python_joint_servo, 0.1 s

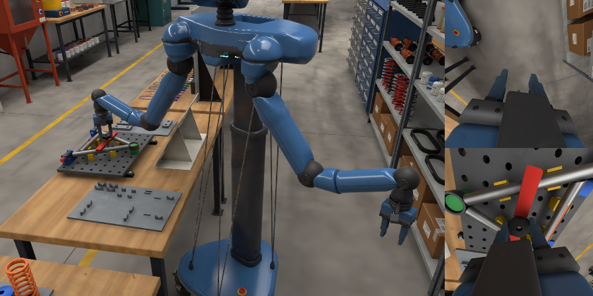R joints 73 26 85 0 -111 -131, 223 -699 129, 0 0 -100, 85 -53 0, 42. L joints 95 32 83 0 -114 85, 37 745 172, 0 1 -100, 0 100 1, 47. Torso joints 718. Base. Camera 1098 996 1028, -63 -61 -48, -68 73 -2
right.servo_j([1.282, 0.459, 1.478, -0.001, -1.934, -2.290])
right.gripper.move(0.042)
left.servo_j([1.650, 0.563, 1.443, -0.002, -1.993, 1.487])
left.gripper.move(0.047)
torso.move(0.718)
base.move(0.000, 0.000, 0.000)

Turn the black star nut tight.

right.servo_j([1.281, 0.458, 1.477, -0.002, -1.934, -1.994])
right.gripper.move(0.033)
